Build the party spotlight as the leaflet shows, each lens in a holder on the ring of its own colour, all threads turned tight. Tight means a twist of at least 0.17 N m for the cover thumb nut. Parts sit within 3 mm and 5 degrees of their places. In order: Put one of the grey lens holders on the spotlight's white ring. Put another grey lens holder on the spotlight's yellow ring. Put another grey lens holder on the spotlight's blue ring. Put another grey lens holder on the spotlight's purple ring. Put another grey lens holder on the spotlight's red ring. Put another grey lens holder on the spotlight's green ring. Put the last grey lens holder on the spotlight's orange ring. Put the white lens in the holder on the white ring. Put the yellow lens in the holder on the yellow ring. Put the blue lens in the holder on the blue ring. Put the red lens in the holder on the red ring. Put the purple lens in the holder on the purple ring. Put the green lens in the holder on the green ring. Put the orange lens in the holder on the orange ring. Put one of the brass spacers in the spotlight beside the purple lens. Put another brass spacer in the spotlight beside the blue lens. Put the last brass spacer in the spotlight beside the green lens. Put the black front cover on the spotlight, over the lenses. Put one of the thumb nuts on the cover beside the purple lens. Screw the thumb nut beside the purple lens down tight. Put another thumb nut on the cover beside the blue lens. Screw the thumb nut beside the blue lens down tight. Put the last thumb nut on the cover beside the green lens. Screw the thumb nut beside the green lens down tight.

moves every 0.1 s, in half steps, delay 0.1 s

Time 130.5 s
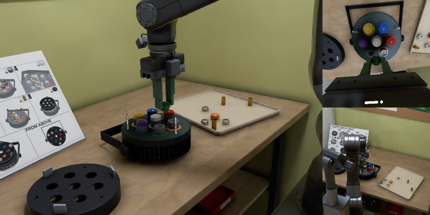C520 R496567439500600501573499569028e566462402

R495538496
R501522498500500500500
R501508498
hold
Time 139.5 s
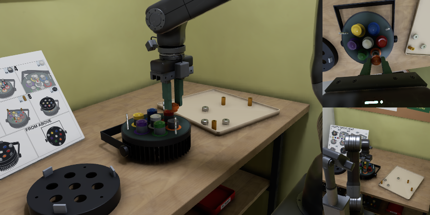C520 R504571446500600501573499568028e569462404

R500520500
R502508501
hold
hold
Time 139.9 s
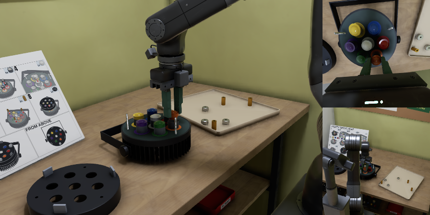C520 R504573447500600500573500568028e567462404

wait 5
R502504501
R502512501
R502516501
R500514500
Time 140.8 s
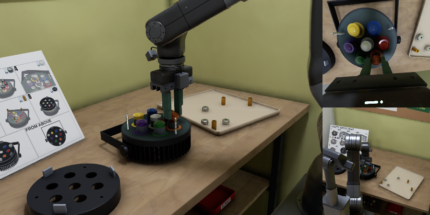C520 R504576447500600500573500568028e566463405

R500510500
R503506500
R503504500
hold
hold
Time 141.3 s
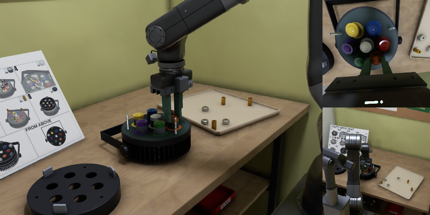C520 R504577447500600500573500568028e565463405

R501502498500500500510
R501502498500500500508
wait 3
R502500501
R502488501
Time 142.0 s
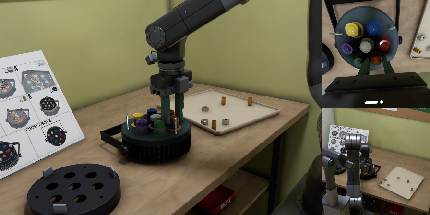C520 R504578447500600500573500568036e565463405

R501466498
R512446507
R530438524500498500500
R549452541500496500500
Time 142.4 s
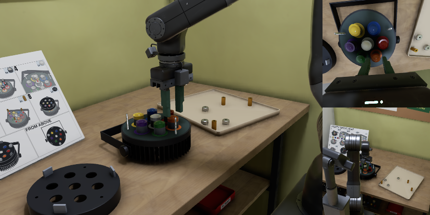C520 R505569448500600501573500568036e572461404

R565476556500494500500
R576494565500494500500
R578500566501494498500
R577502564501494498500
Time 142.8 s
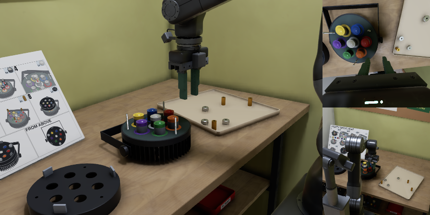C520 R520565461499600500570500571036e578460404

R576504562501494498500
R560518553501496498500
R540540534
R519554518500498500500
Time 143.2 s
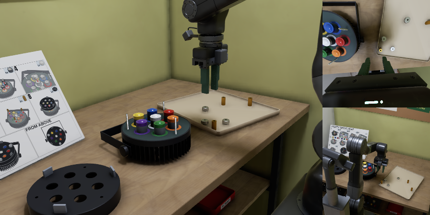C520 R534567473500600500567500574036e578461408

R508560506
R502560501
R501558498501500498500
R501544498
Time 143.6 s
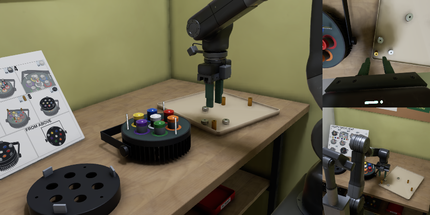C520 R536581475500600500567500574036e572463415

R501522498
R501506498
hold
hold
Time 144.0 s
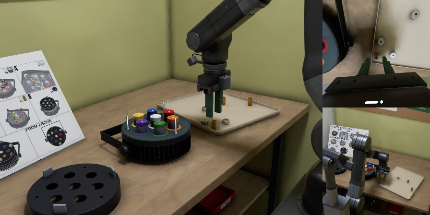C520 R536585475500600500567500574036e570463416

R501516498500500500490
R501532498
R503540500
R504538498
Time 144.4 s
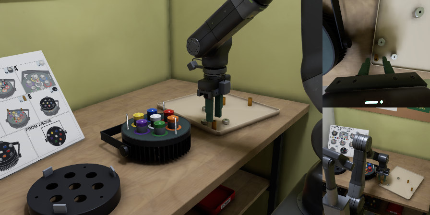C520 R536591475500600500567500575036e567465420

R502526497
R501512498
hold
hold
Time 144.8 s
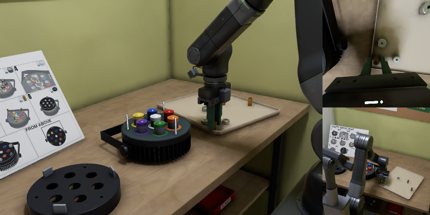C520 R536595474500600500567500574026e565466422

hold
R501498498500500500474
hold
hold
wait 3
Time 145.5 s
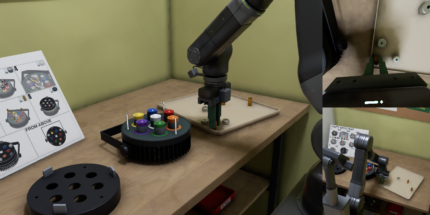C520 R536595474500600500567500574013e565466422

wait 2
R500486500
R500462500
R501434498
R502412497
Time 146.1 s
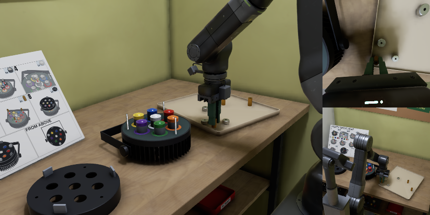C520 R536589475500600500567500574013e570464417

R500398497
R498392496
R480408489
R447436476
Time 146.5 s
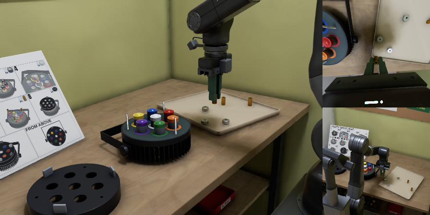C520 R535567474500600501567500574013e580460407

R419464464
R405486458
R402498456
R401502455
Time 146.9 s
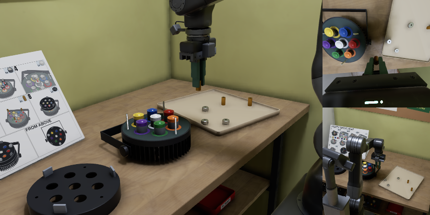C520 R518560466501600501567499574013e574461406

R401502455
R401502455
R399502456
R399502456
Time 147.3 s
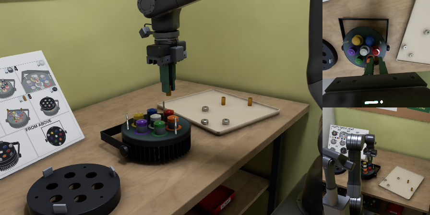C520 R496560456501600500567499575013e562464407

R407502457
R416504461
R438514472
R464530484
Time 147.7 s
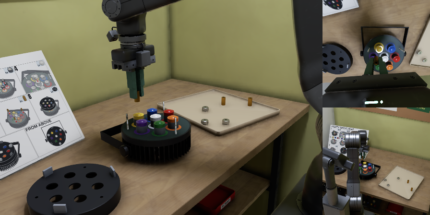C520 R476561448501600500567499575013e550468407

R485532493
R497520498
R503506500
hold
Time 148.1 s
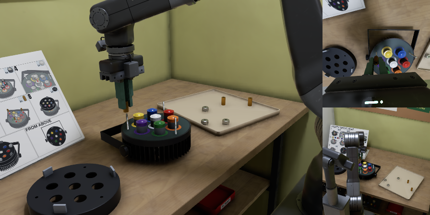C520 R473567446501600500567499574013e547470408

hold
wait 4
R504498498
hold
R503498500
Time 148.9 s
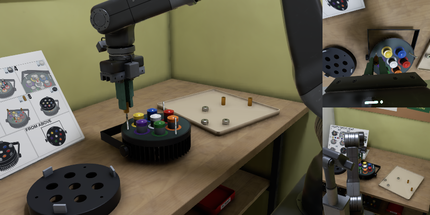C520 R473567446500600500567500574013e548469408

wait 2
R502500501
R502504501
R502506501
R503506500
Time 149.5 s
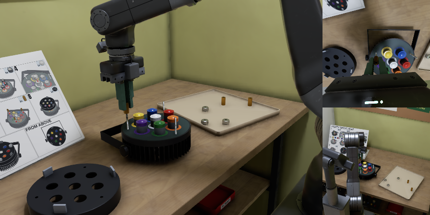C520 R473568446501600500567500574013e547470408

R503506500
R503506500
R503504500
hold
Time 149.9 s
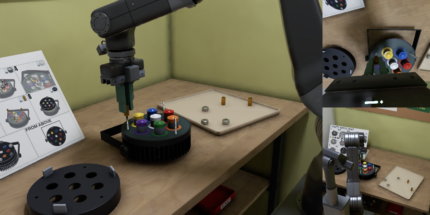C520 R473569446500600500567500574013e547470408

hold
hold
R503516500
R503534500
R500544500
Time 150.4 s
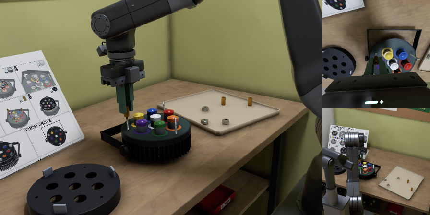C520 R473572446501600500567500574013e545471408

R502540501
R503526500
R503512500
hold
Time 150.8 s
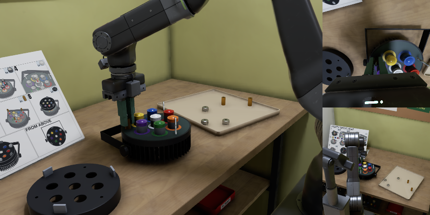C520 R473580446500600500567500574013e542472409

hold
R503502500500500500512
hold
hold
hold
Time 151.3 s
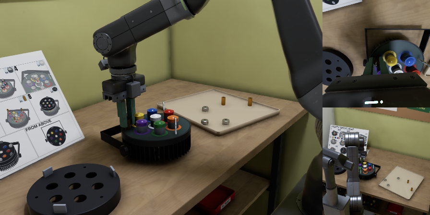C520 R473580446500600500567500574025e542472409

hold
hold
R503486500
R503464500
R508440506
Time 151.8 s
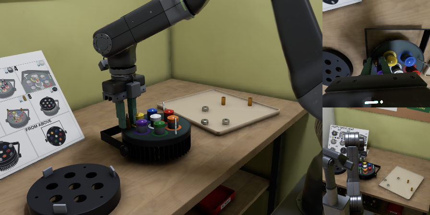C520 R473578446500600500567500574025e544471409

R519426518
R539438538
R558466559
R569490570
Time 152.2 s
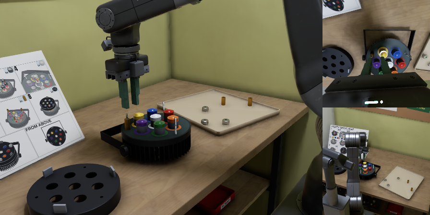C520 R479565452500600500567500575025e552468410

R571498574
R574500574
R574498574
R573500573
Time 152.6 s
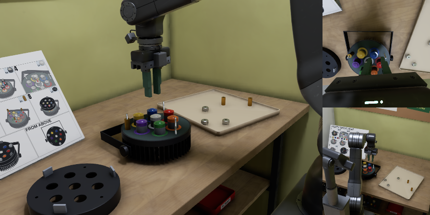C520 R494565469500600500567500575025e558466415

R571504574
R571508574
R573512573
R571516571
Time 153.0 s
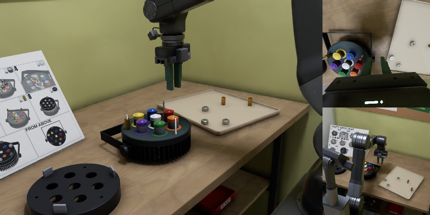C520 R510566485500600500567500575025e562467421

R571518571
R570518573
R571518571
R569520570
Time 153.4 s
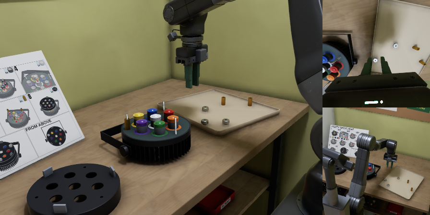C520 R525570502500600500567500575025e564469430

R569520570
R571520571
R571520571
R568520569
